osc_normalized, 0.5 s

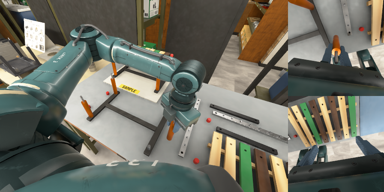R 329 -378 260, 0 0 -100, 0 -100 0, 110. L 339 59 155, 1 -1 -100, -51 -86 0, 21. Base. Head 30 45. Camera 100 40 517, 62 35 -70, 49 -87 0

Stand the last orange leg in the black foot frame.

[0.000, 0.000, 0.000, 0.000, 0.000, 0.000, -1.00, -0.349, 0.320, -0.031, 0.000, 0.000, 0.000, 0.99, 0.000, 0.000, 0.000, 0.000, 0.000]
